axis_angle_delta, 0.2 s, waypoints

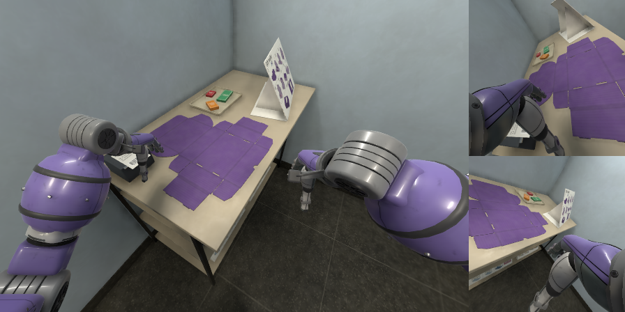R 425 -131 985, 0 0 -100, 100 0 0, 96, tips 15 -12 123, 21 106 124, 4 106 125, -13 107 122. L 504 291 940, 0 0 -100, -100 0 0, 96, tips 15 12 123, 21 -106 124, 4 -106 125, -13 -107 122. Base. Camera 148 8 1358, 70 6 -72, 9 -100 0

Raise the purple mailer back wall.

right position: 0.1 -0.1 0.0; rotation: 0.98 -0.09 0.19 0.1
left position: 0.0 -0.1 0.0; rotation: 0.73 0.68 0.05 0.1
base: 1.3 -3.5 2.9
